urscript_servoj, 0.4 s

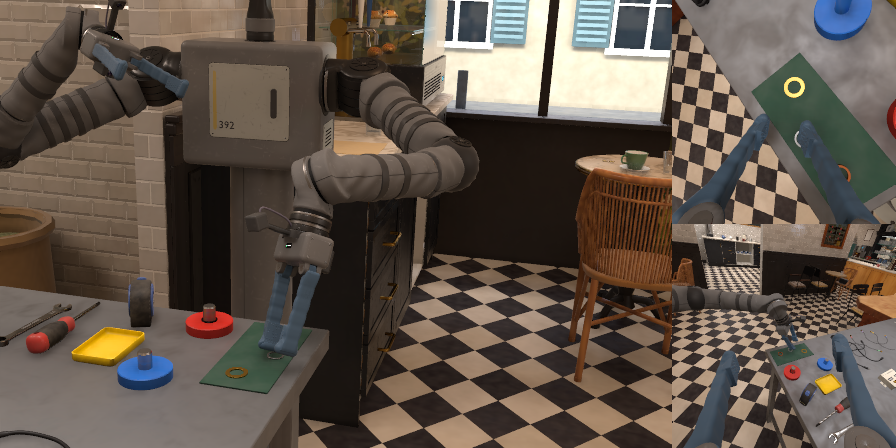R joints 51 47 -15 144 -124 82 -18, 422 -80 1252, 52 81 -29, 85 -44 29, 124. L joints 69 39 -68 81 -142 81 -35, 718 236 916, 46 -13 -88, -72 -64 -28, 40. Camera 1719 502 1399, -94 -18 -28, -19 98 3
servoj([0.8914, 0.8169, -0.2692, 2.5083, -2.1668, 1.4227, -0.3145]) # right
rq_move(0) # right
servoj([1.1973, 0.6870, -1.1928, 1.4218, -2.4730, 1.4178, -0.6112]) # left
rq_move(173) # left

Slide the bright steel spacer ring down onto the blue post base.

servoj([1.1826, 0.6842, -1.1928, 1.4152, -2.4761, 1.4006, -0.6075]) # left
